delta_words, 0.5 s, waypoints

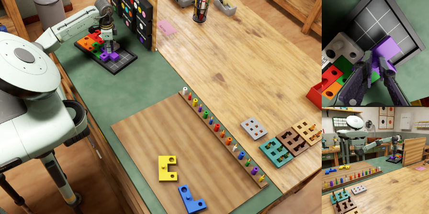R -214 1109 1171, 0 100 0, 12 0 -99, 12. Base. Camera 2079, 3 81 59, 100 -4 0

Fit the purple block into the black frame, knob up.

R left 1 down 13 tipaway 0 close 4 B500500500
